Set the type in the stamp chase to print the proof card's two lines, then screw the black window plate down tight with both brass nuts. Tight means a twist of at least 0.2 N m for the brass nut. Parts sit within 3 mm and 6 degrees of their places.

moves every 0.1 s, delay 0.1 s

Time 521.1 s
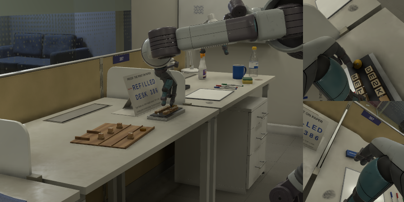C511 R580559894499600500419499559119t521486652i530630654m506630655e699557914 L519619840491598481457480412050t522490653i521394654m508446593e511535719

L519500502
L521501497
L516501486i502503501e499495489
L511501482i503505501e499495487
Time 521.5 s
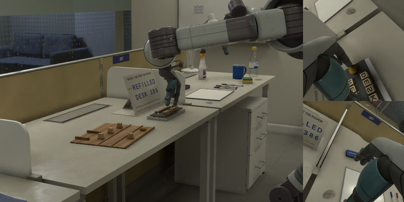C511 R581559895499600500419499559119t521486652i530630654m506630655e700557914 L526619839491598482457480412053t522490653i520388654m508446593e511534718

L511501496
L511503514i502510501
L494502525i500508500
L474500522i499501500
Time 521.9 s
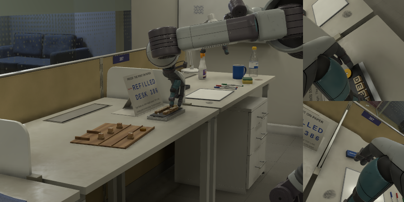C511 R581559894499600500419499559119t521486652i530630654m506630655e699557914 L528620842491598481457479412049t522490653i523396655m508446593e511535721

L469499502i499498500e500499502
L478500483i499497500e499497486
L496500484
L511500496
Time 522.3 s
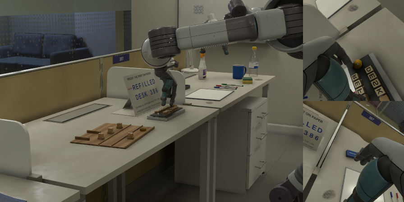C511 R580559894499600500419499559119t521486652i530630654m506630655e699557914 L519619839491598481457480412050t522490653i521394655m508446593e511534719

L519500502
L521501497i502500500
L517501486
L512501482i503504500
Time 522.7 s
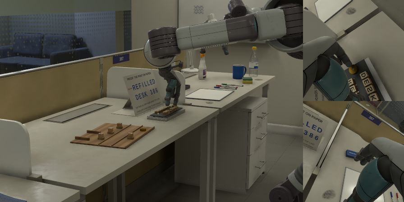C511 R581559895499600500419499559119t521486652i530630654m506630655e700557914 L526619839491598482458479412053t522490653i520388654m508446593e511534718

L511501496i502507501e500498500
L510502514i501510501e500499518
L493501525e501501525
L474501522i499501500e501502520
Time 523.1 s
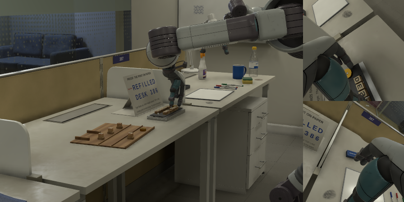C511 R581559894499600500419499559119t521486652i530630654m506630655e699557914 L528620841491598481457479412049t522490653i522396655m508446593e511534721

L469499503i499498500e500500502
L479500484e499499486
L496499484
L511499496
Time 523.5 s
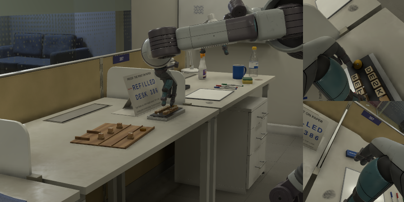C511 R580559894499600500419499559119t521486652i530630654m506630655e699557914 L519619840491598482457480412052t522490653i521390655m508446593e511534719

L518501500
L519502495i501504500
L515502486i502505500
L511501482
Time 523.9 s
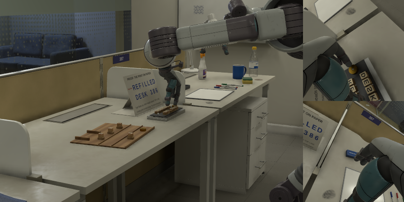C511 R581559894499600500419499559119t521486652i530630654m506630655e700557914 L526619839491598482457480412053t522490653i520389654m508446593e511534718

L511501496i503509501
L510502514i502511501e500499517
L494502525i501508500e501500526
L475500524i499499500e501500522
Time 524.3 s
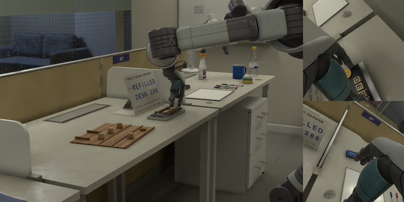C511 R581559894499600500419499559119t521486652i530630654m506630655e699557914 L528620842491598481457479412048t522490653i523398655m508446593e511534721

L476499514i499496500
L489500503
hold
hold
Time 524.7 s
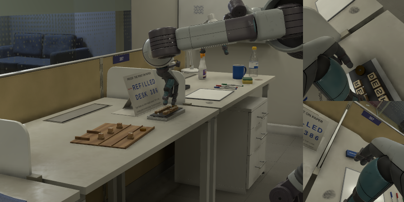C511 R580559894499600500419499559119t521486652i530630654m506630655e699557914 L521619845491598481457479412050t522490653i522395655m508446593e511535724

hold
hold
L493501489
L489500480
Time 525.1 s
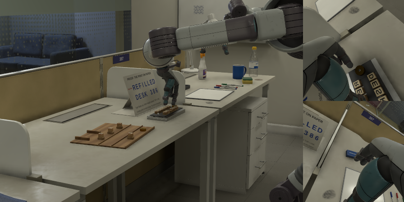C511 R581559894499600500419499559119t521486652i530630654m506630655e700557914 L521620844491598481457479412050t522490653i522394655m508446593e511535723

L497500484
L511500497
L518501501e500498502
L520501496499501500500e499495498
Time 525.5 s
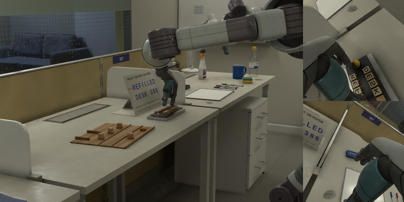C511 R580559894499600500419499559119t521486652i530630654m506630655e699557914 L522619841491598482458480412051t522490653i520392654m508446593e511535719

L516501486
L511501483
L511501496i502507501
L510502514i502509501
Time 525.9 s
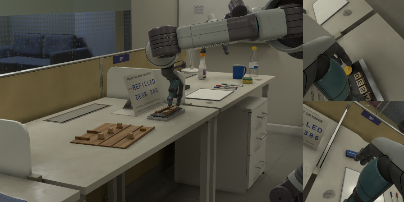C511 R581559894499600500419499559119t521486652i530630654m506630655e700557914 L528619837490598482457480412052t522490653i522390655m508446593e511534716

L494502525i501507500
L475501524i499500500
L476500514e501500513
L489500504i499497500e500498505
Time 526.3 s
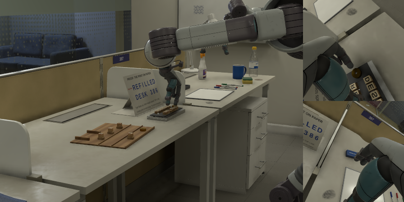C511 R581559894499600500419499559119t521486652i530630654m506630655e699557914 L522620845491598481457479412050t522490653i521395655m508446593e511535724

hold
hold
hold
hold
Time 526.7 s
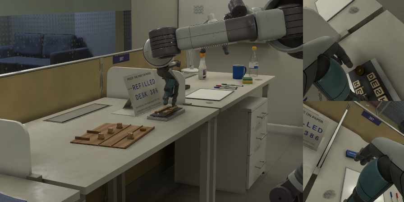C511 R581559894499600500419499559119t521486652i530630654m506630655e699557914 L522619845491598481457479412050t522490653i521394655m508446593e511535725

L500495500t500498500i500501500
L500488499t500494494i500504496
L498479496t501489486i501508490
L496475489t502488481i502509485
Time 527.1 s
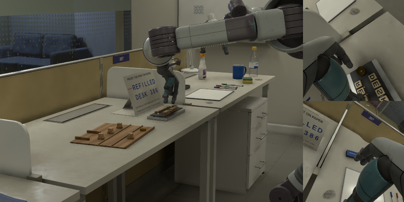C511 R581559894499600500419499559119t521486652i530630654m506630655e699557914 L522615845491598481457479412040t522483647i522399650m508446593e511533723

L490478475501500499500t502493486i503509485e498489471
L485486460502499499500t501494493i502509490e499491455
L479495446503498498500t500494498i501505495e502495441
L477501438504498498500t500496500i501503499e506500434
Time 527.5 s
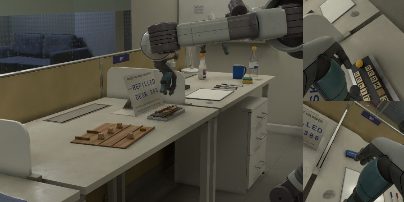C511 R581559894499600500419499559119t521486652i530630654m506630655e700557914 L516609831491598484458482411025t524473633i525411635m508446593e511529707

L475504435504498498500t500499500i501504500e510501432
L476506435504498498500e514501434
L476506436503498498500t500498500i500502500e517500438
L475506436503498498500t500499500i500501500m500500499e519499442
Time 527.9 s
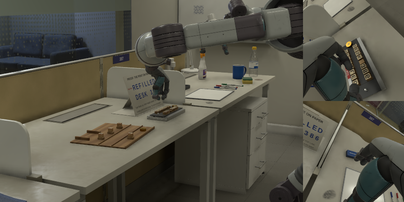C511 R581559894499600500419499559119t521486652i530630654m506630655e700557914 L507611805494599490460488409021t524472633i526414635m508446593e516530680

L475506436503498497500t500496499i500503499m500500497e521498445
L476507435503498497500t500499500i499500500m500500499e523498448
L475506435503498498500t500499500i500499500m500500501e524496452
L476507436503498498500e524495456
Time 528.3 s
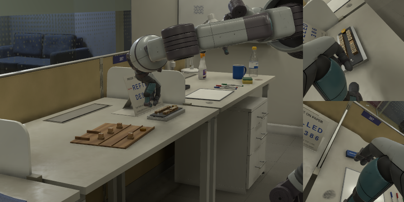C511 R581559894499600500419499559119t521486652i530630654m506630655e700557914 L497613779497600495462495408018t524469633i525415635m508446592e526529658

L477510440503498498500e522495463
L479513446503498498500e519497471
L484517458
L489520471501499499500
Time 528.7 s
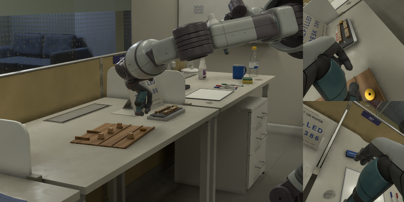C511 R581559894499600500419499559119t521486652i530630654m506630655e700557914 L489618757500600500465500406019t524469633i526414635m508446593e534527645

L494519485
L497514494
L499507500
hold
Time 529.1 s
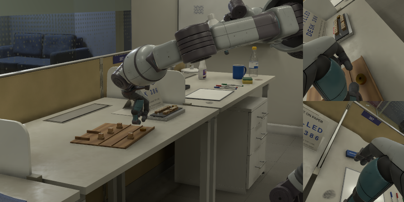C511 R581559894499600500419499559119t521486652i530630654m506630655e700557914 L487624753500600500465500406019t524469633i526414635m508446593e534529645

L501500500
hold
hold
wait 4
L504504500
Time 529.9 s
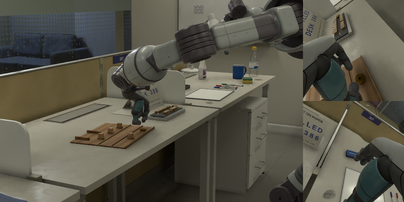C511 R581559894499600500419499559119t521486652i530630654m506630655e700557914 L487624753500600500465500406019t524469633i526414635m508446593e534529645

L508509500
L507512500
L502512500
L500511501
